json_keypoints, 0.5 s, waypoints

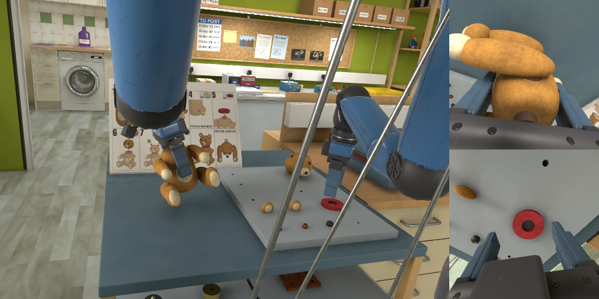R 394 -385 76, 2 3 -100, 53 -85 -2, 80. L 584 -35 104, -12 -32 -94, 99 -9 -9, 81. Base. Camera -154 304 417, 80 -51 -31, -51 -85 8
{"right": {"points": [391.8, -388.7, 195.7, 367.0, -342.3, 76.7, 420.6, -427.2, 74.8]}, "left": {"points": [598.3, 3.2, 217.0, 634.3, -39.9, 99.5, 534.2, -31.0, 108.9]}, "base": [0.0, 0.0, 0.000]}

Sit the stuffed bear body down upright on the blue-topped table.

{"right": {"points": [393.1, -390.9, 195.8, 366.9, -347.7, 75.9, 418.0, -434.1, 75.6]}, "left": {"points": [602.4, -14.1, 213.8, 632.5, -14.1, 89.0, 553.8, -58.2, 103.5]}, "base": [-0.1, -0.7, 0.000]}
